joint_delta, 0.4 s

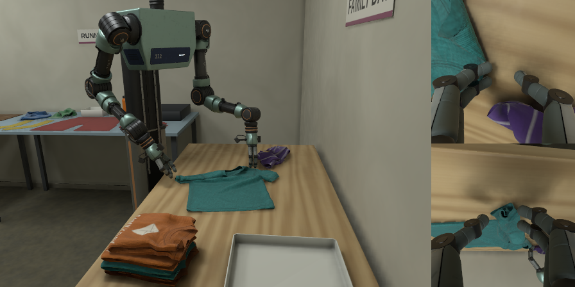R joints -46 -3 111 30 -42 -152, 238 -144 45, 45 35 -82, -64 76 -3, 39, tips 0 -29 146, 12 28 147, -12 28 147. L joints -5 1 88 10 -76 -50, 416 208 23, 13 -15 -98, -65 73 -20, 30, tips 0 24 146, 12 -23 147, -12 -23 146. Torso joints 892. Base. Camera 1295 -1025 565, -64 71 -28, 75 66 -3

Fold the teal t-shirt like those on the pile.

R482505576450425656502t500499500i500501500m500501500 L454488594486453507502t500500500i500499500m500499500 B500500500
